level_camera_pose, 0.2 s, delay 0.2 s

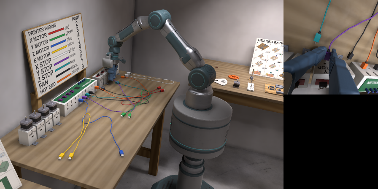R -149 814 1906, -7 98 -18, -32 -19 -93, 14. Base. Camera 1701, 3 43 90, 100 -7 0
R463703726493598482468481407014 B500500500

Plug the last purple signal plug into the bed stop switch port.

R459704728493598482468481407000
